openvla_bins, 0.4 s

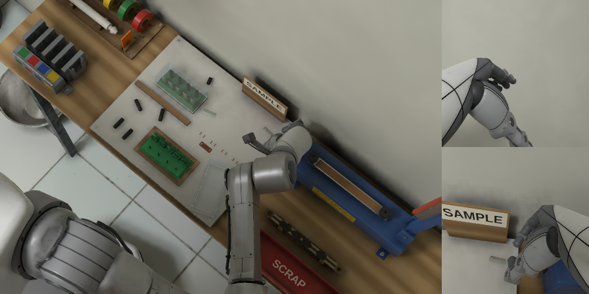R 135 -27 1721, -27 -4 96, 80 -57 20, 9, tips 17 33 122, 18 69 124, 7 47 80, -11 43 72. L -318 -322 1122, 95 16 25, -17 98 2, 104, tips 9 10 133, 25 -112 135, 7 -113 135, -11 -113 131. Camera 1665, 1 -32 -95

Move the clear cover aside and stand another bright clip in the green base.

121 126 149 126 129 130 22 128 128 128 128 128 128 128 128 128 128 128 128 128 128 128 128 128 128 255 128 128 128 128 128 128 128 128 128 128 128 128
